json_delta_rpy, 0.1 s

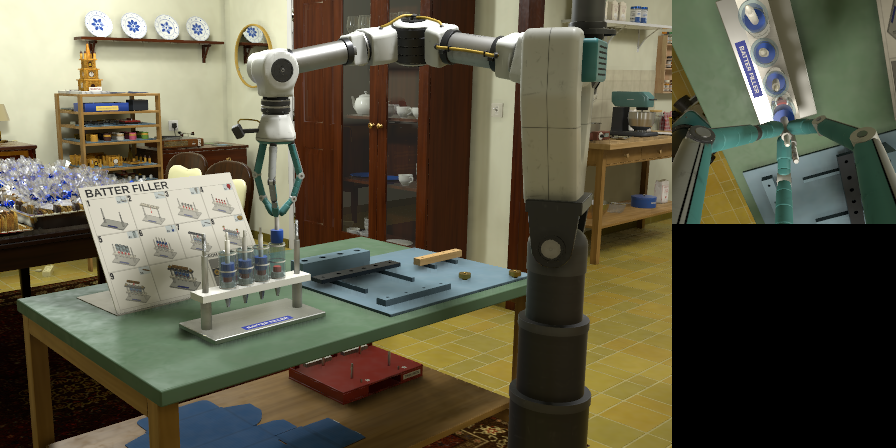R 584 -35 235, 3 -4 -100, 34 -94 5, 5, tips 0 -7 199, 8 5 200, -8 5 199. Base. Camera -200 1322 507, 42 -89 -19, -90 -43 0

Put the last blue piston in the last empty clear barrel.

{"arm": {"position": {"x": 0.1, "y": 0.0, "z": -6.5}, "grip": 0.00}}
